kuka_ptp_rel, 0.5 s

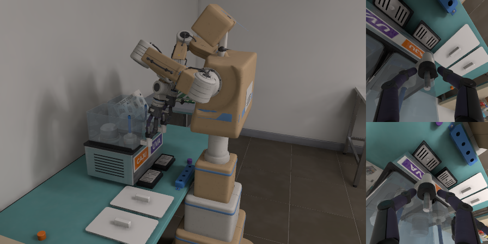R joints 112 11 -122 125 -49 -12 66, 329 -90 271, 21 20 -96, -68 73 0, 43, tips 0 -30 146, 0 29 146. L joints 112 -10 -118 109 -69 5 158, 330 92 271, 20 18 -96, -68 73 0, 43, tips 0 30 146, 0 -29 146. Torso joints 591. Base. Camera -260 1303 868, 30 -88 -37, -94 -34 3

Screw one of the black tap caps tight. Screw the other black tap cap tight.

R: PTP_REL {A1 -0.03, A2 -4.90, A3 1.63, A4 -0.25, A5 -5.61, A6 -0.96, A7 21.70}
R: GRIP(21.0)
R: SET_thumb({thumb_x 0.0, thumb_y 12.9, thumb_z -2.8})
R: SET_index({index_x 0.0, index_y -17.8, index_z -4.9})
L: PTP_REL {A1 1.01, A2 2.33, A3 -0.72, A4 6.08, A5 2.90, A6 -6.22, A7 -12.90}
L: GRIP(20.1)
L: SET_thumb({thumb_x 0.0, thumb_y -13.7, thumb_z -2.8})
L: SET_index({index_x 0.0, index_y 18.9, index_z -4.8})
